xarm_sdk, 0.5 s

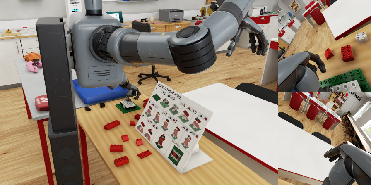R 553 -242 533, 1 0 -100, 100 0 1, 96, tips 17 -13 122, 29 106 123, 6 107 125, -18 107 121. L 333 480 35, -2 0 -100, -87 -49 2, 19, tips 18 -22 107, 26 -71 109, 6 -44 75, -13 -40 67. Base. Camera -75 -977 760, 27 87 -40, 96 -30 0
right.set_servo_cartesian([553.5, -242.2, 532.5, 179.6, 0.1, 90.1])
right.set_gripper_position(850)
right.move_thumb(16.9, -12.7, 121.9)
right.move_index(29.1, 106.0, 123.5)
right.move_middle(5.6, 107.0, 124.6)
right.move_ring(-18.0, 106.8, 121.1)
left.set_servo_cartesian([333.1, 479.8, 34.9, 178.9, 0.3, -60.5])
left.set_gripper_position(172)
left.move_thumb(18.0, -21.5, 107.4)
left.move_index(26.2, -71.0, 108.7)
left.move_middle(5.6, -43.8, 74.6)
left.move_ring(-13.1, -40.0, 66.8)
base.move(0.0, 0.0, 0.0)

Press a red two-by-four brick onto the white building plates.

right.set_servo_cartesian([553.0, -242.9, 533.1, 179.6, 0.0, 90.1])
left.set_servo_cartesian([333.0, 480.0, 47.9, 179.6, 0.5, -60.3])
left.set_gripper_position(178)
left.move_thumb(17.3, -20.8, 108.1)
left.move_index(26.4, -71.0, 108.6)
left.move_middle(5.6, -43.7, 73.9)
left.move_ring(-13.1, -40.0, 66.9)
